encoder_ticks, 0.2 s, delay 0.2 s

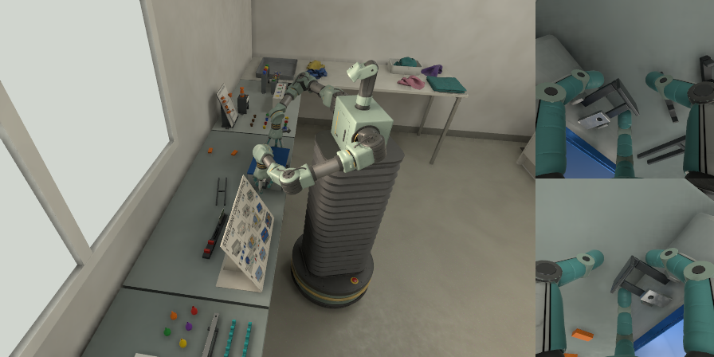R joints 93 76 -124 117 -123 70 134, 354 -405 56, 2 5 -100, 32 95 5, 53, tips 0 -35 146, 30 17 147, -30 17 147. L joints 69 8 -87 85 -141 103 116, 477 -39 57, -2 -5 -100, 32 95 -5, 54, tips 0 35 146, 30 -17 147, -31 -18 147. Torso joints 438. Base. Camera 634 1233 1143, -11 -77 -63, -99 13 2
3103,2912,636,3382,648,2841,3569,53,0,-35,146,30,17,147,-30,17,147,2835,2140,1060,3010,440,3219,3363,54,0,35,146,30,-17,147,-31,-18,147,438,0,0,2048

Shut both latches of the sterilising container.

3091,2906,632,3376,644,2822,3579,53,0,-35,146,30,17,147,-30,17,147,2826,2140,1057,3005,435,3210,3363,54,0,35,146,30,-17,147,-31,-18,147,438,0,0,2048
